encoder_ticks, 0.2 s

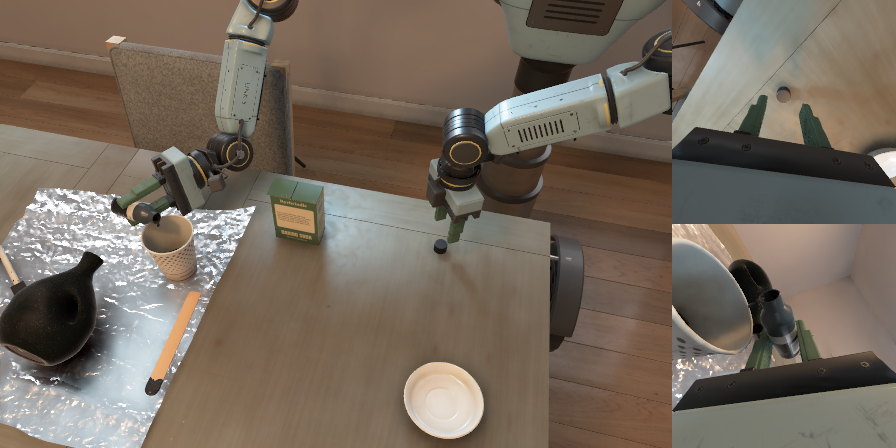R joints 69 65 -119 67 -37 -53 -109, 541 -669 138, 84 -54 -3, -4 -12 99, 32. L joints 87 -16 -117 69 -82 65 25, 380 -138 69, -1 1 -100, 85 52 0, 46. Torso joints 292. Camera 1051 -162 824, -63 -17 -76, -26 97 -1
2833,2792,690,2811,1625,1441,813,32,3040,1867,715,2830,1114,2789,2330,46,292

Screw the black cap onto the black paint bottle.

2840,2816,715,2833,1629,1493,885,25,3040,1867,715,2830,1114,2789,2330,46,292
